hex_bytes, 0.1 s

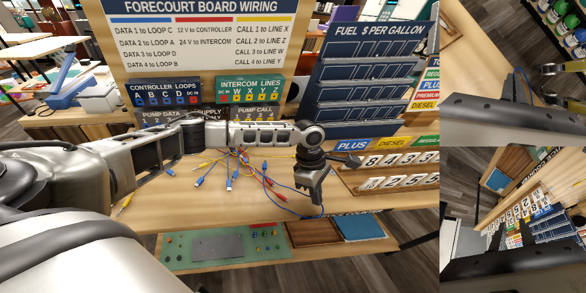R 493 230 89, 34 77 55, -85 0 53, 27. L 281 427 234, 32 88 -35, -72 -1 -69, 2. Base. Head 32 43. Camera 472, 0 68 73, 100 0 0

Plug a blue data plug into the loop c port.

800800800800800800C007FF7A781582B8047B0FF0800800800800800
